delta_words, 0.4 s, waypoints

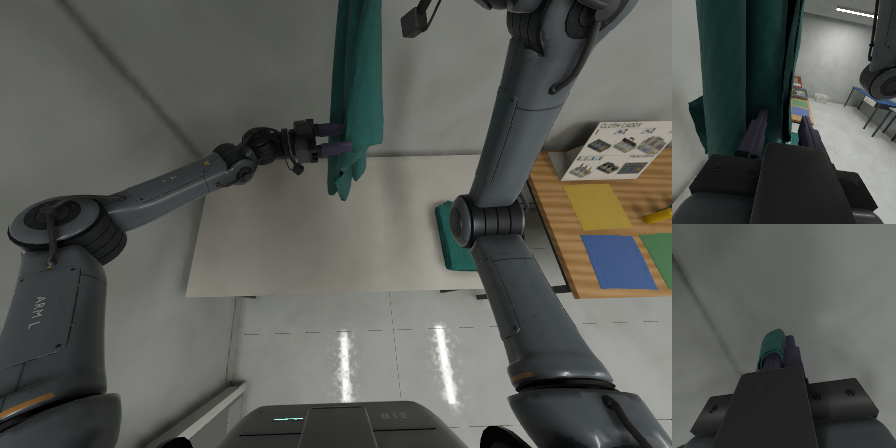R 55 96 473, -45 4 89, 89 0 45, 7. L 23 439 400, 99 0 13, 13 0 -99, 46. Base. Camera 1086, 0 93 36, 100 0 0

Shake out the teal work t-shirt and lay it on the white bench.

R right 0 tipaway 0 close 3 L right 14 away 1 tipaway 0
